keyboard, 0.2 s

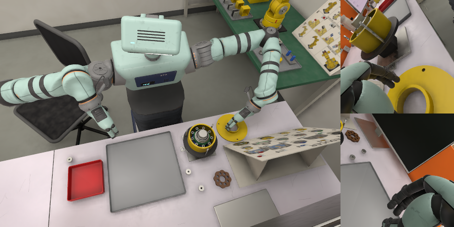R -200 588 274, -1 100 0, 57 0 -82, 13, tips 12 26 105, 20 52 105, 6 52 105. L 311 790 406, -1 100 0, 80 1 60, 74, tips 13 4 105, 20 -82 105, 6 -82 105. Base. Camera 832, 0 86 50, 100 -1 0

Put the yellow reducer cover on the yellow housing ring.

L> f16 x1
